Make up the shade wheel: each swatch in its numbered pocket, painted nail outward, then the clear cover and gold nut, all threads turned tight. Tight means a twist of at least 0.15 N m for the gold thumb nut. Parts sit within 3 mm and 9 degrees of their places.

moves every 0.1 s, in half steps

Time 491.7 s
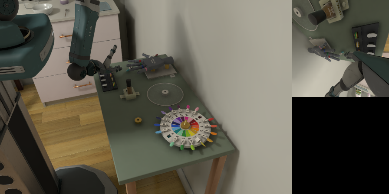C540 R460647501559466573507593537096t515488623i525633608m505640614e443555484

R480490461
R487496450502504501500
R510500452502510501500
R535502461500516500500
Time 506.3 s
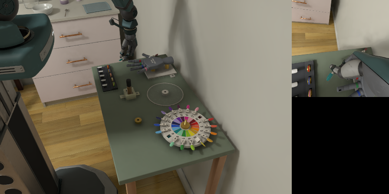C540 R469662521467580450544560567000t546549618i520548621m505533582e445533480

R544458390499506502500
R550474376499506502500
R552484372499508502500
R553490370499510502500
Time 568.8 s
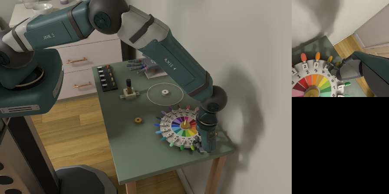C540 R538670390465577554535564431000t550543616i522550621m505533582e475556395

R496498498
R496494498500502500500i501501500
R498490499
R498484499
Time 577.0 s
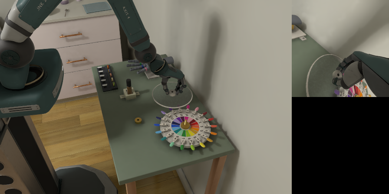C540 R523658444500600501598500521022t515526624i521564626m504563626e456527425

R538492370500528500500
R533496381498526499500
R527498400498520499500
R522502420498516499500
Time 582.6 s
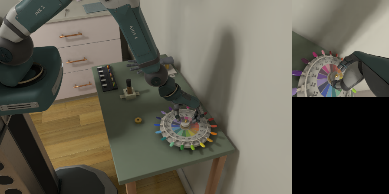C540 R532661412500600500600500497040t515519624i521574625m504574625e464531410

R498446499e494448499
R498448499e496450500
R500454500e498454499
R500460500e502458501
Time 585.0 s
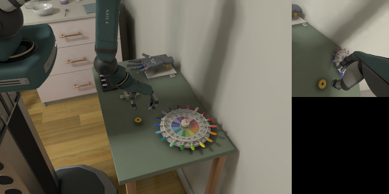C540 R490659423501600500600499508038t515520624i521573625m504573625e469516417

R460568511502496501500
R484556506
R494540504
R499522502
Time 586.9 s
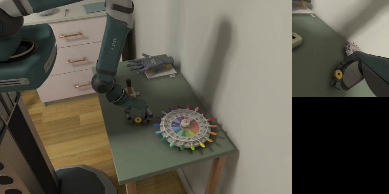C540 R486676425500600500600500509038t515520624i521573625m504573625e479538420

hold
Rt500505500i500495500m500496500
hold
Rt500505500i500495500m500496500
Rt500505500i500495500m500496500
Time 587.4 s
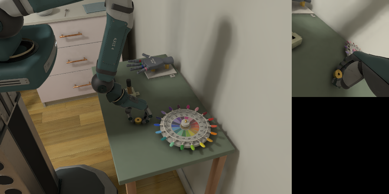C540 R487676425500600500600500509029t515524624i521569625m504569625e479538420

Rt500504500i500495500m500496500
Rt500505500i500495500m500496500
Rt500499500i500499500m500496500
Rm500496501
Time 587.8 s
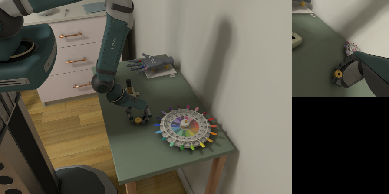C540 R487676425500600500600500509023t515527625i521565626m504565625e479538420

Rt500500499m500496500
Rt501507499i500496499m500501500
Rt501512498i500494499m500500499
Rt501509498i500495499m500501499
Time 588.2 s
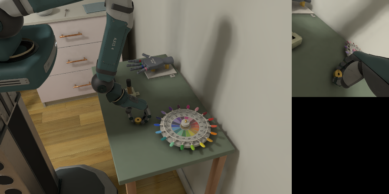C540 R487676425500600500600500509021t515528624i521565626m504564625e479538420

Rt500508498i500494498m500498499
Rt500508498i500493498m500497499
Rt501509498i499492498
hold
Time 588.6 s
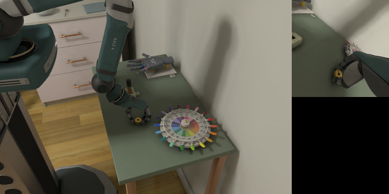C540 R487676425500600500600500509021t514528624i521565625m504564625e479538420

hold
R500490500499498502500i500493498
R502478501
R503460499500500500500
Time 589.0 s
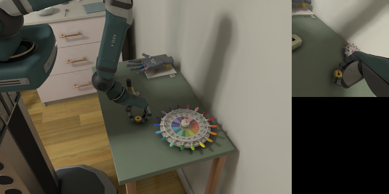C540 R487674425499600500599501510021t515528624i521564626m504564625e478535420

R510444498
R535436489500504500500
R565436481500508500500
R598452471500510500500t502512497i499492498m500497499
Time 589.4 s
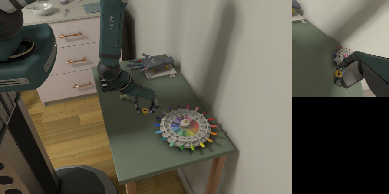C540 R496660422500600500600500506021t515528624i521564626m504564625e472521417

R620470466500510500500t502513497i499491498
R625482464500510500500i499490497
R617488467500508500500
R598494471500506500500
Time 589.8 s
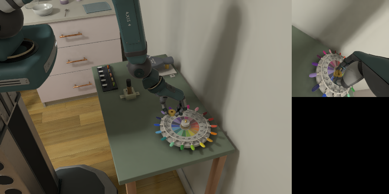C540 R522657415499600500600501499020t515528624i521564626m504563625e470518412

R579498476501506498500
R554504482
R531508490
R513508495t501509498i500493498m500498499
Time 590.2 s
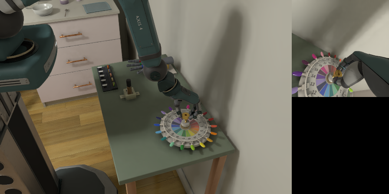C540 R532658412500600500600500497020t515528624i521564626m504563625e473522410

R505506498
hold
R500500500500500500500
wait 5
R498500499
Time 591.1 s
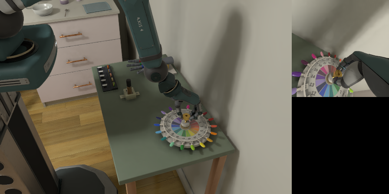C540 R532658412500600500600500497021t515528625i521564626m504563625e473523410

R499502497
R501506498
R500510500
R500512500
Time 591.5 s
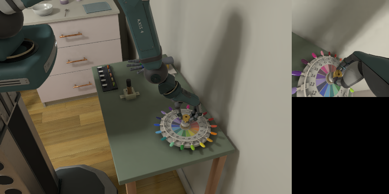C540 R532660412500600500600500497021t515528625i521564626m504563625e474524410

R500512500
R498510499
R498508499
hold
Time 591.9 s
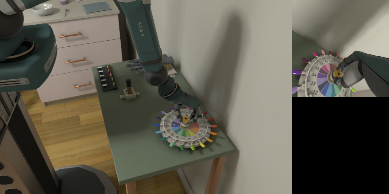C540 R532662412500600500600500497021t515528624i521565626m504563625e475526410

R500502500
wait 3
Rt501505499i500496499m500499500
Rt501500500i500500501m500499500
Rt500498500i500502500m500502500
Rt500496500i500504500m500504500
Rt500490500i500511499m500511500
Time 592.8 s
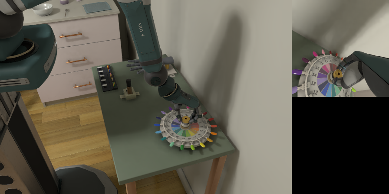C540 R532662412500600500600500497027t515525625i521568626m504566625e475526410

Rt500482500i500520499m500519500
Rt500485499i500515499
Rt500491500i500508500
hold
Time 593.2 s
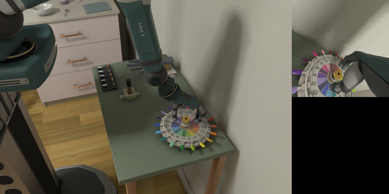C540 R532662412500600500600500497059t515510624i521584625m504583625e475526410

hold
hold
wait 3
R523500497
R541502496
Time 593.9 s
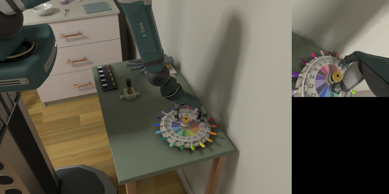C540 R535662411500600500600500497060t515509625i521584626m504584625e475527410

R533504504
R517502512500498500500
R510498517501496498500t501504500
R512500516t502506500
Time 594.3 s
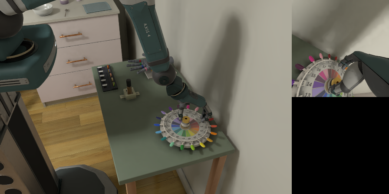C540 R538662414500600500600500498065t514504624i521584626m504584625e476529411

R518500514500498500500t502507500
R520500509500498500500t501508500
R523500503t499509500
R522500499t497509499
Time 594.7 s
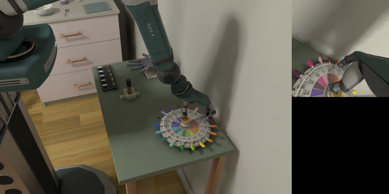C540 R543663415499600500600501499060t519509625i521584626m504584625e476530412

R521500492t495507499
R519498487500502500500t495504499
R513498481500504500500t494501500
R507500479t495498500
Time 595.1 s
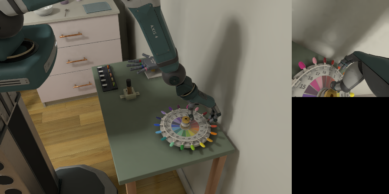C540 R546662412499600500600501497054t514515624i521584626m504584625e477531410

R500502476499504497500
R495500476501504498500t500496501
R489500480500504500500t502495501
R483500484
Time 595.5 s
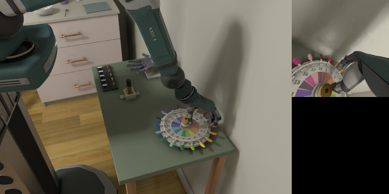C540 R545663407500600500600500494057t513512625i521584626m504584625e477531408

R481500489500502500500t502497500
R478500495t502496500
R478500501t503495500
R480500506
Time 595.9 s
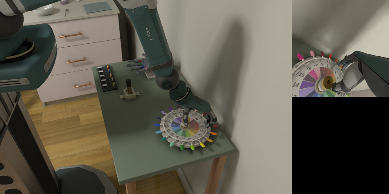C540 R540663407500600500600500494059t512511624i521584626m504584625e476529407

R482500512500498500500t504495500
R487500514t506497500
R493500516500498500500
R496500518500496500500t505501500
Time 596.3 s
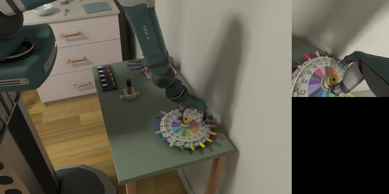C540 R538663410500600500600500496064t515505624i521584626m504584625e476529408

R500500520500496500500t504503500
R505500519500496500500
R510500517t502505500
R512500516500498500500t501506500
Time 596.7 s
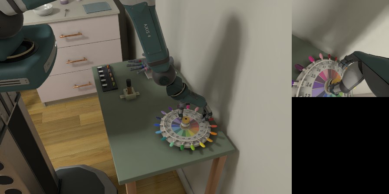C540 R539663414500600500600500499064t518505624i521584626m504584625e476529411

R516500514500498500500
R518500508500498500500t499507500
R521500503t498506500
R521500498t497506500
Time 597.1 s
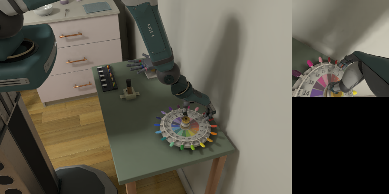C540 R543663415500600500600500500059t520510624i521584626m504584625e476530412

R519500491500502500500t495505500
R517500486t494503500
R513500480500504500500t494501500
R508500477500504500500t495499500
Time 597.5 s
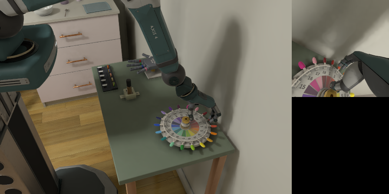C540 R546663412500600500600500497055t516514624i521584626m504584625e477531410

R499502478500504500500t496497500
R494502478500504500500t497496500
R489500480500504500500t498496500
R483500484t500496500
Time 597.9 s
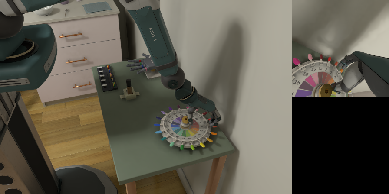C540 R545663407500600500600500494057t512512624i521584626m504584625e477531408

R479500488500502500500t501496500
R479500493t502496500
R480500500t502496500
R482500507t502496500
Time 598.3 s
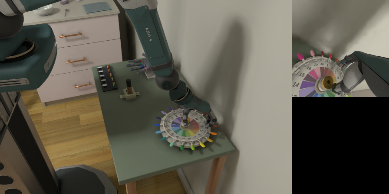C540 R541663406500600500600500493059t513510624i521584626m504584625e476530407

R484500512500498500500t503497500
R487500514500496500500
R490500517t505500500
R496500520500496500500
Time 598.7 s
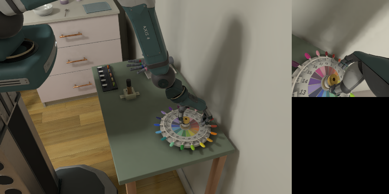C540 R538663409500600500600500495063t513506624i521584626m504584625e476529408

R501500518500496500500t505502500
R505500518500496500500t504504501
R510500517t504505501
R514500517500498500500t502507501
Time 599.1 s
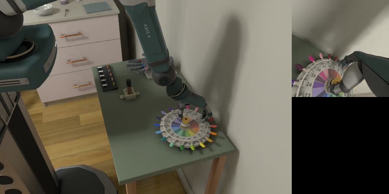C540 R539663414500600500600500499065t518505625i521584626m504584625e476529411

R516500514500498500500t501507500
R520500509500498500500t499508500
R523500503
R523500497t497506500
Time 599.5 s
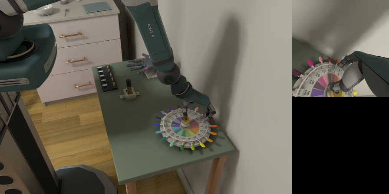C540 R543663415500600500600500500059t520510625i521584626m504584625e477530412

R521498492500502500500t495505500
R516498488
R509500489t494501499
Rt495499499
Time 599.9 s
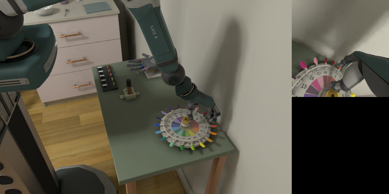C540 R546663413500600500600500498054t516515624i521584626m504584625e477531411

Rt496497499
R499500502t497496500
Rt497495500
R500500500500500500500t498494500
R501500492500502500500t498493500
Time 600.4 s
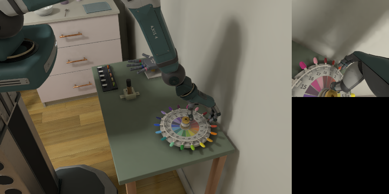C540 R546663413500600500600500498056t515514624i521584626m504584625e477532411

R502500481500504500500t498492500
R500500476500504500500t498492500
R493500477500504500500t498492500
R487500479500504500500t499492500
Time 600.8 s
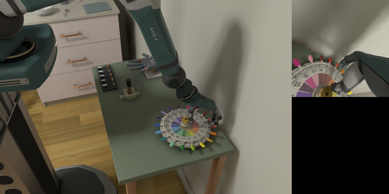C540 R546663408500600500600500495059t513511624i521584626m504584625e477532408

R481500483
R478502490500502500500
R476500494t502495500
R478500499
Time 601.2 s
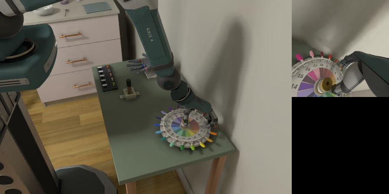C540 R541663406500600500600500494064t512506624i521584626m504584625e476530407

R481500505t503498500
R484500511500498500500t503500500
R487500514t503501500
R490500517500496500500t504502500
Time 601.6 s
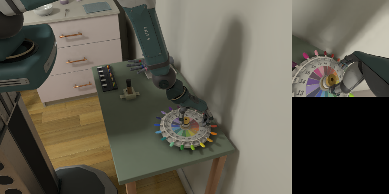C540 R539663408500600500600500495064t513505624i521584626m504584625e476529408

R492500518497492501500
R477498518483472499500t504503500
R459498515467452496500t503504500
R464500512458440492500t500503500
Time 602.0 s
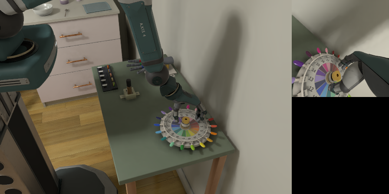C540 R533663412504599484598499520061t517508624i521584626m504584625e475527411

R483502510458444490500t498502500
R496504505473464492500
Rt499500500
hold
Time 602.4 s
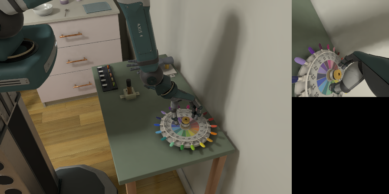C540 R532663412513594470591500541060t515509624i521584626m504584625e475527413

hold
Rt500505500i500496500m500495500
hold
Rt500505500i500495500m500495500
Rt500504500i500495500m500495500
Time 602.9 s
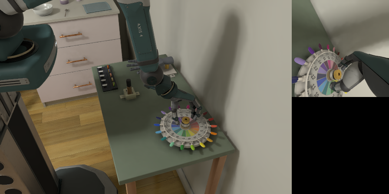C540 R532663412513594470591500541051t516514624i521580626m504580625e475527413

Rt500504500i500495500m500495500
Rt500504500i500495500m500495500
Rt499504500i500494500m500496500
Rt499504500i500494500m500496500
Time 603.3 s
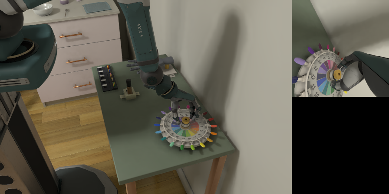C540 R532663412513594470591500541042t516517624i521575626m504574625e475527413

Rt500504500i500494500m500496500
Rt500504500i500494500m500496500
Rt500504500i500494500m500496500
Rt500504500i500494500m500496500
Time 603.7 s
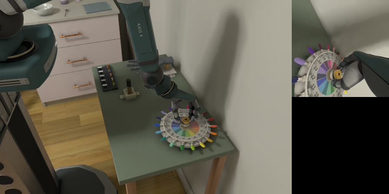C540 R532663412513594470591500541030t515522624i521567626m504569625e475527413

Rt500504500i500496500m500496500
Rt500504500i500499499m500496500
Rt500505500m500496500
Rt500505500m500496500
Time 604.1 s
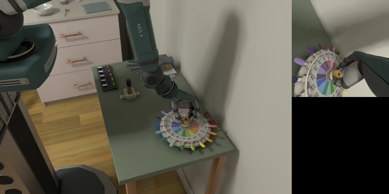C540 R532663412513594470591500541023t515527625i521566625m504564625e475527413

Rt500506499i499495499m500499500
Rt502519494i499485496m500494498
Rt502527490i499481494m501491496
hold
R501498498505506502500t502527490i499480493m501489496
